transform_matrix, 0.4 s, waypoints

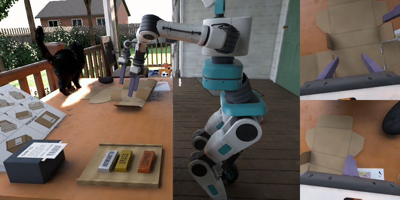R 681 -112 46, 17 25 -95, 8 -97 -24, 0. L 544 41 34, 26 0 -96, 4 -100 1, 92. Base. Camera 127 1146 413, 25 -90 -35, -97 -25 -5
right matrix: 0.982 0.077 0.174 0.681 0.032 -0.969 0.246 -0.112 0.187 -0.236 -0.954 0.046; gripper: 0.000
left matrix: 0.964 0.035 0.262 0.544 0.036 -0.999 0.004 0.041 0.262 0.006 -0.965 0.034; gripper: 0.092
base: 0.000 0.000 0.000

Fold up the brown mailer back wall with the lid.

right matrix: 0.981 0.086 0.172 0.678 0.041 -0.968 0.248 -0.110 0.187 -0.236 -0.953 0.046
left matrix: 0.964 0.035 0.263 0.545 0.036 -0.999 0.003 0.041 0.263 0.006 -0.965 0.014
